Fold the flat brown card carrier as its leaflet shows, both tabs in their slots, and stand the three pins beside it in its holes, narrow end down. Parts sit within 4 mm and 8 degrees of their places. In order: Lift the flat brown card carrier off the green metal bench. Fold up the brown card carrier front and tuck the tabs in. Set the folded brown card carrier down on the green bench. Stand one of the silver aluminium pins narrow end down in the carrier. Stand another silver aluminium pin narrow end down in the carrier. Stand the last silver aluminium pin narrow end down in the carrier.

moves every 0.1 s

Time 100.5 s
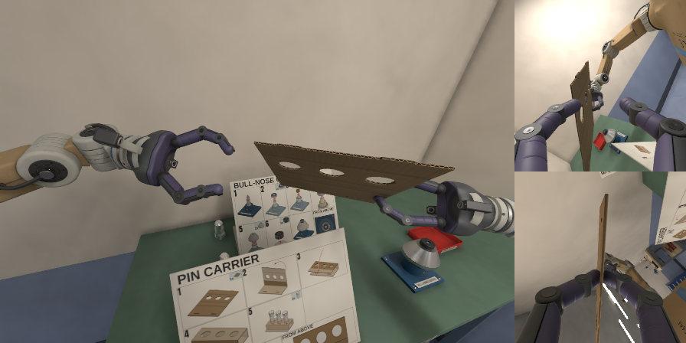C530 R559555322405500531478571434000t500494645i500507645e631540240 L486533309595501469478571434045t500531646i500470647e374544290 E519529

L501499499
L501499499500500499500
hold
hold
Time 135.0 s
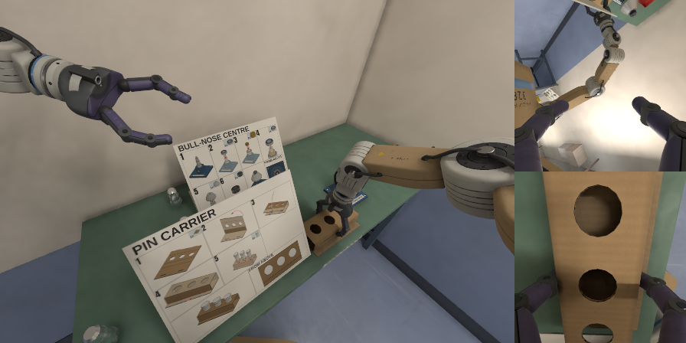C542 R563646345498600504551504414078t500451646i500546647e584547298 L464535323594534498515464592074t500546646i500455647e371521268 E503541

hold
hold
hold
Rt500509500i500484499 L499501500502501502500t500495500i500505500
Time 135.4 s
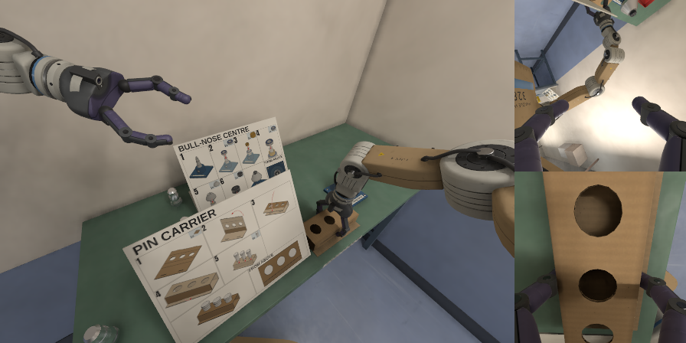C542 R563646345498600504551504414078t500451646i500546647e584548298 L464536323594535498515464592074t500546646i500455647e371521268 E503541

Rt500503500i500494500 L495505502504503503500t500493500i500511500
Rt500499500i500501500 L490511505508505506500t500496500i500504500
Rt500497500i500503500 L485515507511507509500t500491499i500513498
Rt500495500i500505500 L483517508512508511500t500501500i500498500
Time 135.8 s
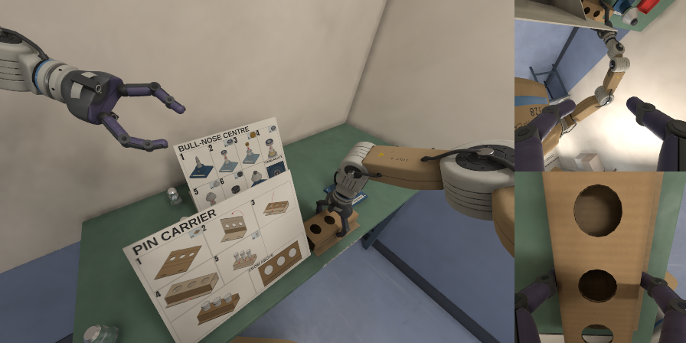C542 R563646345498600504551504414082t500449646i500548647e584548298 L459540325591542496524457587059t500539646i500463646e373518269 E503541

Rt500489500i500512500 L482518508512509512500
Rt500493500i500510500 L481519508513509512500
R501497498i500506500 L481519508513509512500
R501492498 L482519508513509512500e516486510
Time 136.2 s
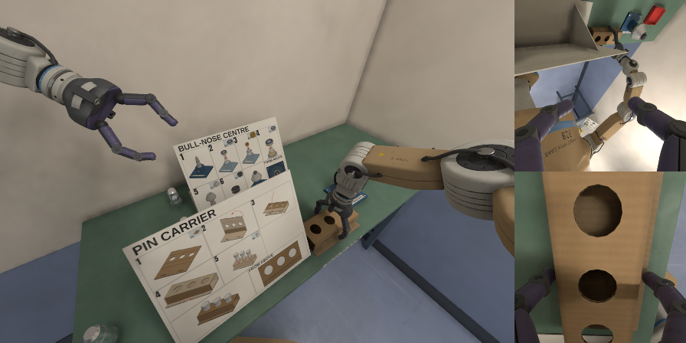C542 R563646344498600504551504414100t500441646i500558647e584548298 L449550330581559494544447572064t500541646i500460647e377511271 E503541

R501486498t500501500 L482519508513509512500i500499500e516489511
R501480498 L481520509513509512500e516491511
R501475498t500508500i500494500 L482519509512509512500e516492511
R500468498499500501500t500512500i500488500 L482519508513509512500e514493510
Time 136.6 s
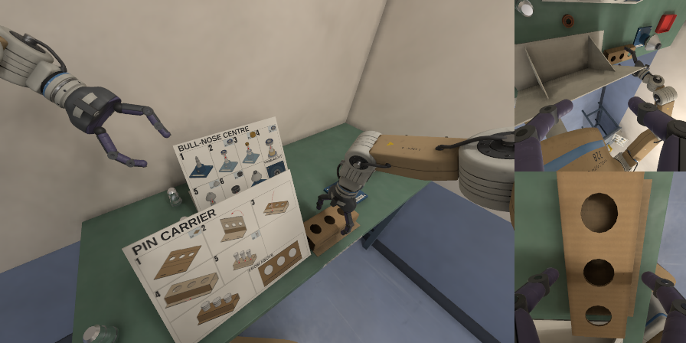C542 R563637344498600504551505414093t500446646i500555647e586542298 L441559334569572495562444555065t500541646i500460647e383507274 E503541

R499464497499501503500t500511500 L482519508513510512500e512495509
R495464494497502508500t500500501i500496500 L481519507513510512500e510498509
R491466491495504514500t500496500i500497500 L482519507513509512500e507502508
R488467490495504518500t500498500 L482520508513509511500e504504507
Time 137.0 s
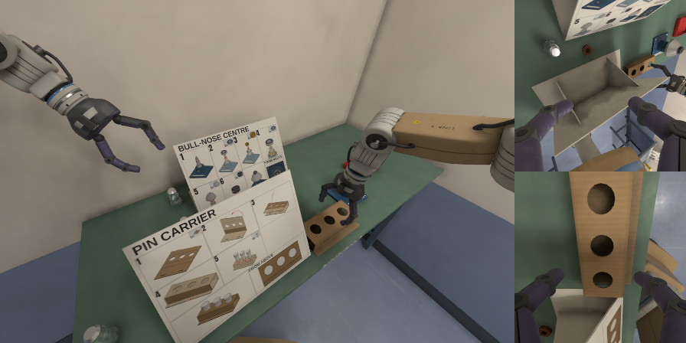C542 R561625343487599501548507413081t500449646i500547647e592534296 L433567337558581500575446538065t500541646i500460647e385506276 E503541

R488468490495505519500t500503500 L483520508513509511500e503506507
R487469489494505519500t500502500 L483520509513509512500e501508507
R487468489494505519500t500506500i500491500 L483522510513509512500e500510507
R487468490495505520500t500503500i500499500 L485523512513509511500e499513508
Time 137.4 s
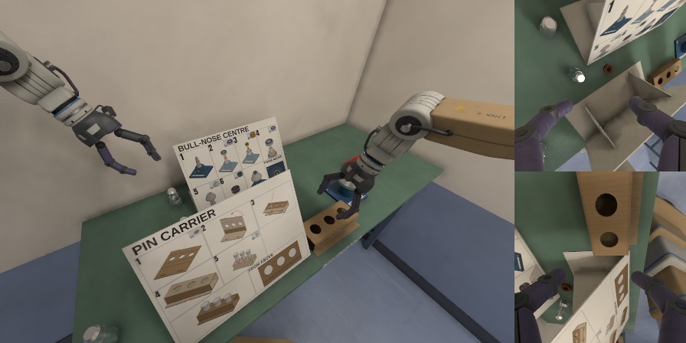C542 R554611339462592496539512409076t500452646i500544647e602532291 L425577342545589509587454517065t500541646i500460647e384509278 E503541

R488469489495505520500t500505500i500494500 L487524513513509511500e499516509
R488469489494505519500t500499500i500504500 L488526516513509512500e499517509
R487468489494505519500t500499500 L489529519513509512500
R486469490495504520500 L490530521513508511500
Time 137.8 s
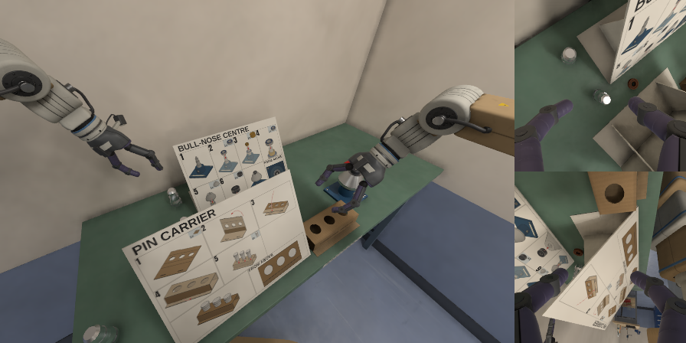C542 R548596335436576493527514405073t500454646i500544647e611533287 L418590351530593521595470496065t500541646i500460647e383516281 E503541

R486470489495504520500 L492531522514508511500
R486469489495505520500 L493533524514509511500
R486469488494505520500 L494534525514509511500
R487470489495505519500 L494532525513508510500
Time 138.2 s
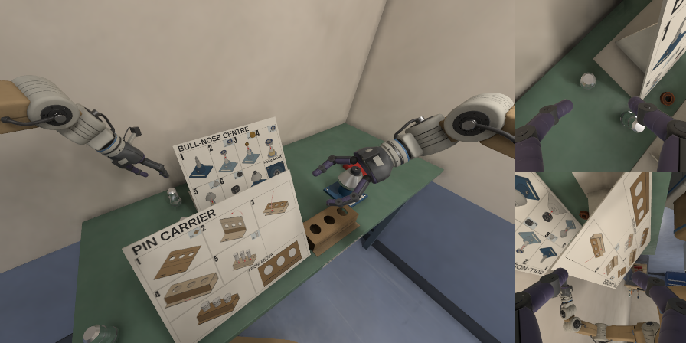C542 R541583331417555493517513402075t500454646i500545647e619539281 L415604362519592535597488479065t500541646i500460647e385522285 E503541

R486469489495505519500 L495531523513508510500
R486469490495505519500 L496523517510506507500
R485469489495505520500 L497515511507504505500
R485470489495505520500 L499506505
